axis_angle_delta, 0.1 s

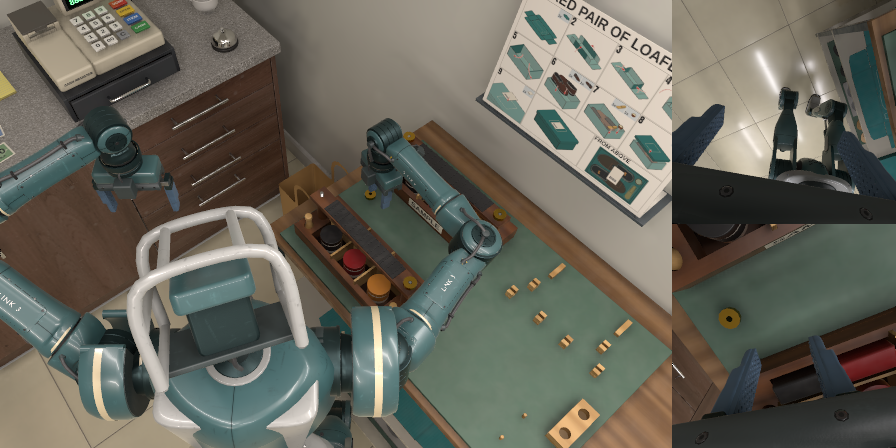R 535 -258 121, -1 0 -100, -89 -46 1, 48. L 356 216 344, 0 0 -100, 0 -100 0, 110. Base. Camera -295 -151 1254, 55 0 -83, -1 -100 0

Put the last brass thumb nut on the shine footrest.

right position: 3.2 0.7 -2.0; rotation: 0.00 -0.06 1.00 9.0
left position: 0.0 0.0 0.0
